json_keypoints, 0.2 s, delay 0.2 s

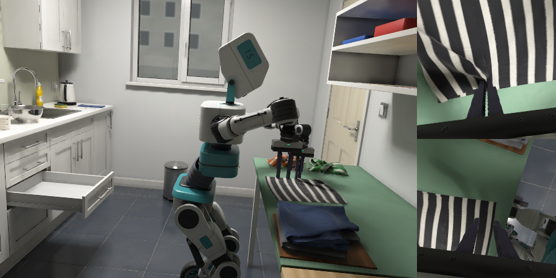R 338 -151 902, 0 0 -100, -99 -10 0, 35. L 469 129 819, 0 0 -100, -100 0 0, 6. Base. Camera 61 -1625 1353, -5 98 -20, 100 7 7
{"right": {"points": [338.0, -151.3, 1022.0, 365.2, -148.7, 902.0, 310.6, -154.2, 902.0]}, "left": {"points": [469.5, 129.6, 939.4, 456.3, 129.2, 819.5, 482.2, 129.1, 819.4]}, "base": [0.0, 0.0, 0.000]}

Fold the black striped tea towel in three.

{"right": {"points": [338.3, -151.2, 1022.0, 365.5, -148.6, 901.9, 310.8, -154.1, 902.0]}, "left": {"points": [468.8, 144.4, 942.9, 458.1, 144.1, 822.9, 479.1, 144.0, 822.9]}, "base": [-0.1, 0.0, 0.000]}
